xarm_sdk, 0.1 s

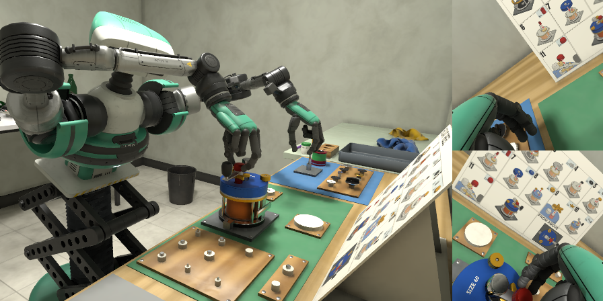R 589 -59 146, -1 0 -100, 100 -8 -1, 24, tips 15 27 123, 24 65 125, 5 66 125, -10 40 61, -22 40 55. L 636 235 132, 0 0 -100, -100 -9 0, 29, tips 15 -24 124, 24 -69 125, 6 -69 125, -10 -40 66, -22 -40 59. Base. Camera 923 -683 356, -49 83 -25, 85 52 5
right.set_servo_cartesian([588.6, -58.5, 145.5, -179.4, 0.3, 85.5])
right.set_gripper_position(210)
right.move_thumb(15.4, 27.2, 123.4)
right.move_index(24.3, 65.3, 124.8)
right.move_middle(5.3, 66.4, 124.5)
right.move_ring(-9.6, 40.0, 61.0)
right.move_little(-21.8, 40.2, 55.1)
left.set_servo_cartesian([636.4, 234.5, 131.8, -179.9, 0.0, -85.1])
left.set_gripper_position(259)
left.move_thumb(14.9, -24.5, 124.2)
left.move_index(23.7, -68.7, 125.0)
left.move_middle(6.5, -68.6, 125.0)
left.move_ring(-10.1, -40.1, 66.3)
left.move_little(-21.8, -39.5, 59.2)
base.move(0.0, 0.0, 0.0)

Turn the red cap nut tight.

right.set_servo_cartesian([589.0, -58.7, 145.4, -179.7, 0.0, 114.3])
right.set_gripper_position(196)
right.move_thumb(15.4, 28.2, 124.4)
right.move_index(23.3, 63.3, 125.8)
right.move_middle(6.3, 64.4, 125.5)
right.move_ring(-9.6, 40.0, 65.9)
right.move_little(-20.8, 39.1, 60.0)
left.set_servo_cartesian([636.7, 234.8, 131.5, -179.9, 0.0, -85.0])
left.set_gripper_position(260)
left.move_thumb(15.1, -23.9, 124.9)
left.move_index(23.7, -68.8, 124.9)
left.move_middle(6.0, -69.1, 125.9)
left.move_ring(-10.2, -40.2, 66.4)
left.move_little(-21.2, -39.5, 58.4)
